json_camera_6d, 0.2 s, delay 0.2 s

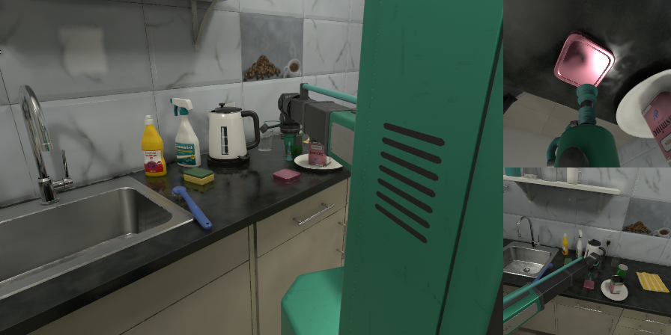R 130 -28 1091, 2 94 34, 9 -34 94, 40. Camera 405, -3 -94 -33
{"arm": {"position": [0.130, -0.028, 1.091], "rotation": [-0.996, -0.015, 0.090, 0.089, -0.337, 0.937], "gripper": 0.040}}

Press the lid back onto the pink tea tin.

{"arm": {"position": [0.122, -0.016, 1.092], "rotation": [-0.996, 0.002, 0.094, 0.088, -0.333, 0.939], "gripper": 0.040}}
